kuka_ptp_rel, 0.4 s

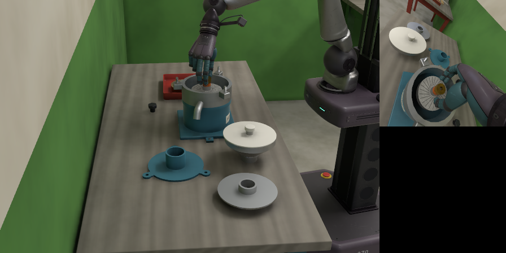R joints -6 22 -15 86 44 61 -81, 576 57 175, 0 0 -100, 58 82 0, 48, tips 15 15 124, 23 78 125, 7 78 125, -10 40 66, -21 39 59. Torso joints 490. Base. Camera 996 1455 784, -22 -85 -48, -97 25 0

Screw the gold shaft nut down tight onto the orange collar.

PTP_REL {A1 -0.06, A2 -0.01, A3 -0.08, A4 0.01, A5 0.02, A6 0.02, A7 -0.02}
GRIP(38.3)
SET_thumb({thumb_x 0.0, thumb_y 5.2, thumb_z 0.0})
SET_index({index_x 1.0, index_y -4.4, index_z 0.3})
SET_middle({middle_x 0.0, middle_y -4.9, middle_z 0.0})
